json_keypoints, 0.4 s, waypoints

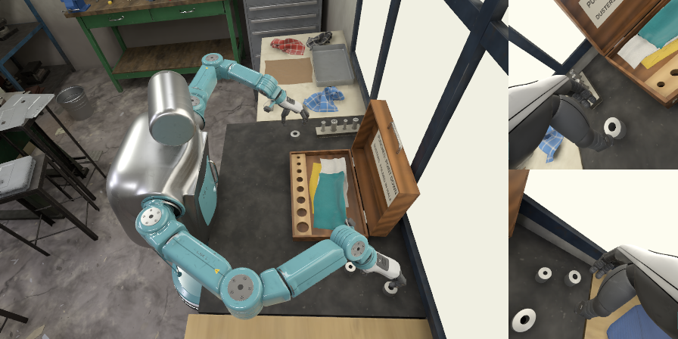R 695 -301 118, 0 -1 -100, 97 -26 0, 60, tips 15 10 124, 21 85 125, 4 84 125. L 476 378 106, 0 1 -100, -100 1 0, 66, tips 15 -6 124, 21 -87 125, 4 -88 125. Base. Camera 461 -613 1005, -13 63 -77, 99 5 -12
{"right": {"points": [695.4, -300.4, 237.9, 656.6, -290.6, 117.9, 733.8, -311.5, 117.9], "thumb": [14.6, 9.6, 124.2], "index": [21.2, 84.8, 125.4], "middle": [3.9, 84.4, 125.4]}, "left": {"points": [476.1, 377.5, 226.1, 433.1, 378.6, 106.0, 519.3, 377.8, 106.1], "thumb": [15.4, -6.2, 124.1], "index": [20.9, -87.3, 125.3], "middle": [3.9, -87.6, 125.0]}, "base": [0.0, 0.0, 0.000]}

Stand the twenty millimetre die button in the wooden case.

{"right": {"points": [695.7, -300.6, 237.9, 657.0, -290.8, 117.9, 734.1, -311.7, 117.9], "thumb": [14.6, 9.7, 124.3], "index": [21.1, 85.0, 125.4], "middle": [3.9, 84.9, 125.3]}, "left": {"points": [475.2, 384.0, 150.9, 434.5, 384.6, 30.9, 516.0, 384.5, 31.0], "thumb": [15.4, -8.5, 124.1], "index": [20.9, -85.3, 125.3], "middle": [3.9, -85.6, 125.0]}, "base": [0.3, 0.2, 0.000]}
